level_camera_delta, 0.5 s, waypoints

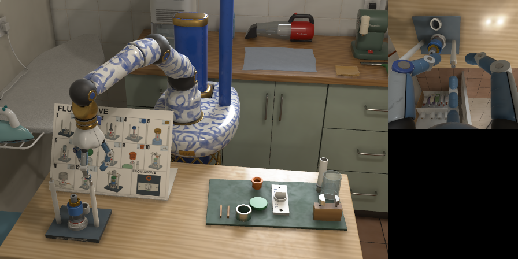R -314 881 1276, -2 100 0, 79 1 -62, 47, tips 0 -32 146, 27 16 147, -27 16 146. Base. Camera 1102, -1 51 86, 100 1 0

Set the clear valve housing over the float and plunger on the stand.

R669513522500501499505t500498500i502501500m498501500 B500500500
